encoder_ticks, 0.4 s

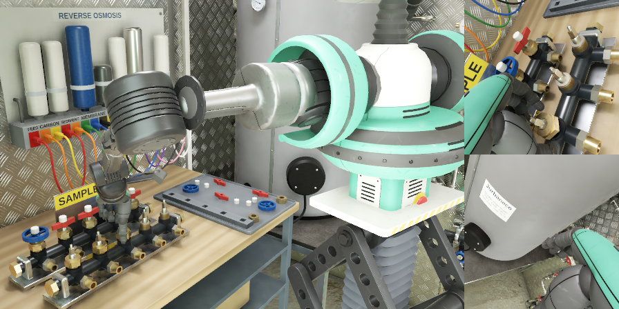R joints 66 118 -15 137 106 -94 58, 264 -355 486, -1 0 -100, 88 -48 -1, 96, tips 15 -12 123, 21 106 124, 4 106 125, -13 107 122, -28 104 102. L joints 57 96 -87 108 95 -22 -19, 387 423 87, -1 1 -100, -92 39 1, 29, tips 15 -16 124, 15 -77 125, 6 -43 74, -10 -40 66, -21 -39 59. Torso joints 335. Base. Camera -505 753 597, 77 -56 -32, -58 -81 1
2798,3390,1877,3606,3253,979,2708,96,15,-12,123,21,106,124,4,106,125,-13,107,122,-28,104,102,2698,3141,1057,3278,3132,1792,1835,29,15,-16,124,15,-77,125,6,-43,74,-10,-40,66,-21,-39,59,335,0,0,2048

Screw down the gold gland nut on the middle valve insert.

2800,3391,1875,3606,3253,979,2707,96,15,-12,123,21,106,124,4,106,125,-13,107,122,-28,104,102,2703,3148,1037,3375,2550,1716,2629,29,15,-17,124,15,-77,125,6,-44,74,-10,-40,65,-21,-39,59,335,0,0,2048
